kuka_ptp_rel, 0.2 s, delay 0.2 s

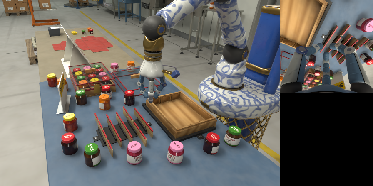R joints -10 30 -1 86 0 65 10, 558 85 152, -1 0 -100, 100 -1 -1, 22, tips 0 -19 147, 17 9 147, -17 9 147. Torso joints 515. Base. Camera 890 666 545, -38 -78 -49, -90 43 2

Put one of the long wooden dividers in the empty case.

PTP_REL {A1 0.21, A2 6.18, A3 0.02, A4 -5.85, A5 0.03, A6 -0.35, A7 -0.17}
GRIP(22.2)
